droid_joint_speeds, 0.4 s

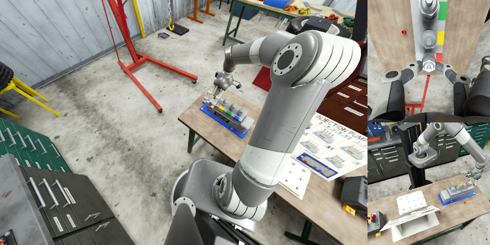R joints -2 33 18 94 -29 64 -150, 618 155 184, 0 0 -100, -92 40 0, 26, tips 0 -25 176, 30 123 158, 0 24 178, -30 123 158. Torso joints 818. Base. Camera 2 180 819, 46 17 -87, 35 -94 0

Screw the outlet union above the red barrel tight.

[-0.27, -0.03, -0.37, 0.00, 0.26, -0.04, 1.70, 0.94, 0.000, 0.029, -0.014, 0.000, -0.021, 0.016, 0.000, -0.042, -0.029, 0.000, -0.025, 0.018, 0.000, 0.000, 0.000, 0.000]
